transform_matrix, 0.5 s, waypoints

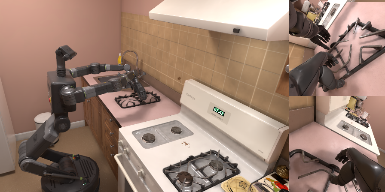R 661 -131 982, 24 8 -97, 1 -100 -8, 56, tips 15 11 124, 21 82 126, 4 83 125, -12 83 121, -28 84 109. L 654 38 979, 24 9 -97, -1 100 9, 57, tips 15 -11 125, 21 -82 126, 4 -83 125, -12 -83 122, -28 -85 109. Base. Camera -168 -1569 1756, 46 78 -42, 87 -48 5
right matrix: 0.971 0.010 0.237 0.661 -0.010 -0.997 0.082 -0.131 0.237 -0.082 -0.968 0.982; gripper: 0.056; thumb: 0.015 0.011 0.124; index: 0.021 0.082 0.126; middle: 0.004 0.083 0.125; ring: -0.012 0.083 0.121; little: -0.028 0.084 0.109
left matrix: -0.971 -0.011 0.237 0.654 0.009 0.996 0.087 0.038 -0.237 0.086 -0.968 0.979; gripper: 0.057; thumb: 0.015 -0.011 0.125; index: 0.021 -0.082 0.126; middle: 0.004 -0.083 0.125; ring: -0.012 -0.083 0.122; little: -0.028 -0.085 0.109
base: 0.000 0.000 0.000

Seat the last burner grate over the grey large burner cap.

right matrix: 0.972 0.012 0.236 0.662 -0.009 -0.996 0.084 -0.131 0.236 -0.084 -0.968 0.941; gripper: 0.057; index: 0.020 0.083 0.126
left matrix: -0.971 -0.012 0.237 0.655 0.009 0.996 0.087 0.039 -0.238 0.086 -0.968 0.940; thumb: 0.015 -0.011 0.124; index: 0.021 -0.083 0.125
